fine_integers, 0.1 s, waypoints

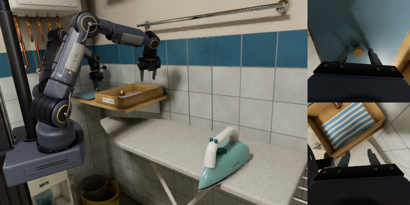R 557 -10 1161, 9 49 -87, 98 -18 0, 54. L 405 526 1043, 0 0 -100, 33 -94 0, 61. Base. Camera 43 -1079 1354, 43 86 -27, 88 -47 -8
55654,-982,116077,-21185,-17573,-5644,5449,40488,52623,104290,30933,5259,11,6096,0,0,0

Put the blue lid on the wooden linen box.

55654,-961,116118,-21080,-17674,-5636,5450,40402,52618,103916,30942,5264,33,6096,-8,50,0
